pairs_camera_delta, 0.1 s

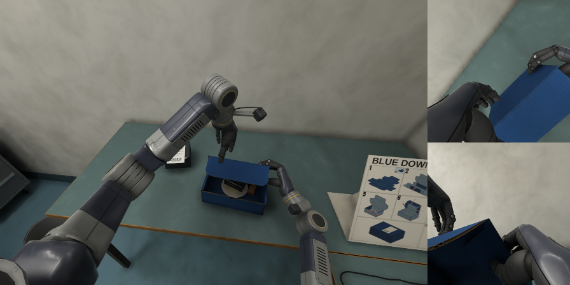R 171 102 670, -77 -19 61, 35 -93 14, 2, tips 16 40 122, 22 57 125, 6 58 124, -12 60 121, -26 62 109. L 40 36 590, -13 91 39, -35 33 -88, 79, tips 15 0 124, 21 -94 126, 4 -94 125, -12 -95 122, -28 -95 107. Base. Camera 646, 0 -75 -66

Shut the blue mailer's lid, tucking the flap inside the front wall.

R: position x=+0 y=+5 z=+6 rotation rx=-0.8 ry=+0.4 rz=+0.0 grip=-2 thumb thumb_x=-3 thumb_y=+15 thumb_z=-6 index index_x=-1 index_y=-11 index_z=-4 middle middle_x=+0 middle_y=-11 middle_z=-6 ring ring_x=+0 ring_y=-3 ring_z=-1 little little_x=+0 little_y=-2 little_z=-1 | L: position x=+41 y=+18 z=+2 rotation rx=+0.1 ry=+0.2 rz=-0.1 grip=+1 thumb thumb_x=+0 thumb_y=+0 thumb_z=+0 index index_x=+0 index_y=+0 index_z=+0 middle middle_x=+0 middle_y=+0 middle_z=+0 ring ring_x=+0 ring_y=+0 ring_z=+0 little little_x=+0 little_y=-1 little_z=+0 | base forward=+0 left=+0 turn_left=+0.0
